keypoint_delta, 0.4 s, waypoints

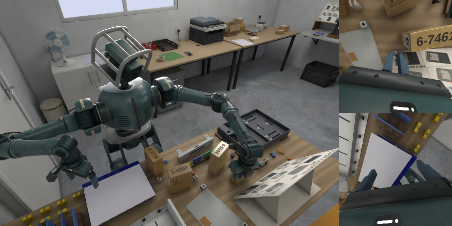R -367 685 445, 0 100 0, -95 0 32, 110. L 298 756 506, -3 99 14, 97 -1 26, 14. Base. Camera 1673, -1 61 79, 100 2 0

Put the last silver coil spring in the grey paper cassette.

R500500500 L519461578505500487511500507 B500500500
